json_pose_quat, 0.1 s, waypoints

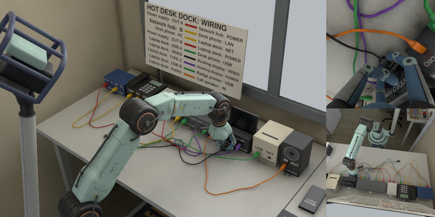R 608 -144 17, 14 0 -99, 99 0 14, 33, tips 0 28 102, 19 12 147, -20 11 147. Base. Camera -504 -883 1179, 59 56 -58, 65 -76 -7
{"arm": {"position": [0.608, -0.144, 0.017], "rotation": [0.053, 0.706, 0.705, 0.050], "gripper": 0.033, "thumb": [0.000, 0.028, 0.102], "index": [0.019, 0.012, 0.147], "middle": [-0.020, 0.011, 0.147]}, "base": [0.000, 0.000, 0.000]}

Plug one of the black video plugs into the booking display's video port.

{"arm": {"rotation": [0.055, 0.705, 0.705, 0.053], "gripper": 0.034, "thumb": [0.000, 0.028, 0.103]}, "base": [0.000, -0.001, 0.000]}
